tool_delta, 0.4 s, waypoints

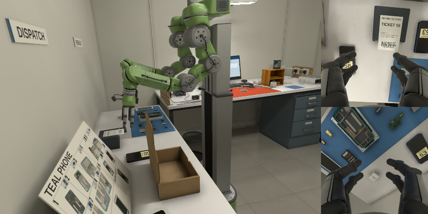R -248 355 1408, 0 100 0, -47 0 -88, 57, tips 18 -37 147, 18 36 146, -18 36 146, -18 -37 146. L -210 370 987, -20 98 -4, -24 -1 97, 85, tips 18 51 147, 18 -51 147, -18 -51 147, -18 51 147. Base. Camera 1320, -2 29 96, 100 8 0

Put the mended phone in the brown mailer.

R426496546500500545501i500500500m500500500r500500500 L481428534501488500501t500500500i500500500m500500500r500500500 B500500500
